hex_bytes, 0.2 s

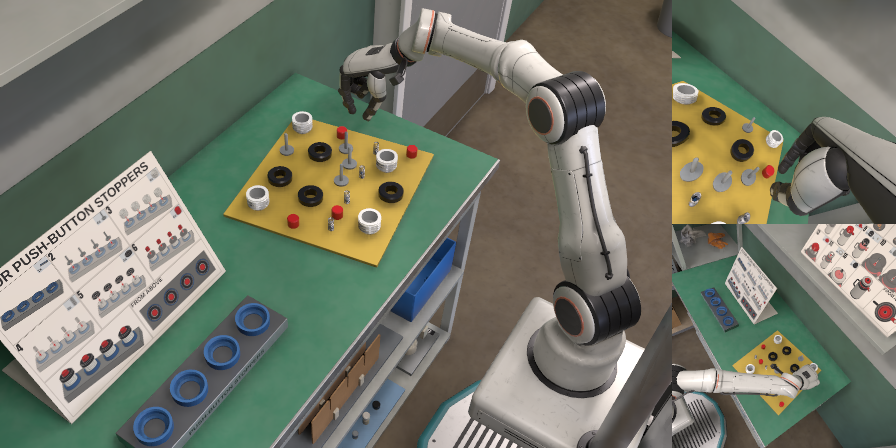R 59 1089 1353, -5 100 3, -86 -6 51, 6, tips 21 47 177, 22 86 178, 9 62 105, -14 57 94, -30 55 85. Base. Camera 1201, 0 74 67, 100 0 0

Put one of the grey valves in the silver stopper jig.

89483E804800800800F43800800800800800800800800800800800800800800800800800800
